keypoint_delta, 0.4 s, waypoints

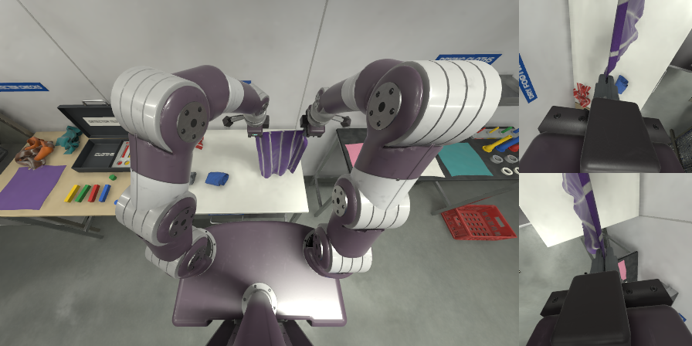R 185 504 473, 0 92 38, 1 -38 92, 7. L -14 505 471, 0 93 37, -1 37 -93, 2. Base. Head 0 60. Camera 1762, 0 87 50, 100 0 0

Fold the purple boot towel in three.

R500500510500501496500498505 L499500510500502496500499505 B500500500
